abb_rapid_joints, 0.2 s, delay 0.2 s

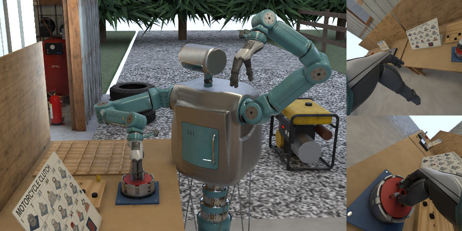R joints 84 41 -80 123 55 -69 45, 460 -73 83, 0 -1 -100, 78 62 0, 17, tips 15 29 125, 24 60 125, 6 62 125. L joints 22 130 42 101 -52 93 -145, 325 306 496, 0 0 -100, -100 0 0, 96, tips 15 12 123, 21 -106 124, 4 -106 125. Torso joints 275. Base. Camera 1563 1000 776, -75 -60 -28, -63 78 0
T_ROB_R: MoveAbsJ [83.7,40.8,-80.1,122.9,54.5,-69.5,45.3], vmax, fine, tool0;
T_ROB_R: g_MoveTo 17.0;
T_ROB_R: Set_thumb [15.1,29.1,124.7];
T_ROB_R: Set_index [23.8,60.3,125.0];
T_ROB_R: Set_middle [6.0,61.7,124.8];
T_ROB_L: MoveAbsJ [22.0,129.7,42.0,101.2,-52.5,93.2,-145.2], vmax, fine, tool0;
T_ROB_L: g_MoveTo 96.0;
T_ROB_L: Set_thumb [15.2,12.0,123.1];
T_ROB_L: Set_index [21.2,-105.6,124.2];
T_ROB_L: Set_middle [4.1,-106.2,125.3];
Set_torso [275.0];
Set_base [0.0,0.0,0.0];

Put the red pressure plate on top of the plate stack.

T_ROB_R: MoveAbsJ [83.7,40.8,-80.1,123.1,54.5,-69.6,45.4], vmax, fine, tool0;
T_ROB_R: g_MoveTo 21.5;
T_ROB_R: Set_thumb [14.9,26.6,124.8];
T_ROB_R: Set_index [23.9,62.8,124.9];
T_ROB_R: Set_middle [6.2,64.7,125.0];
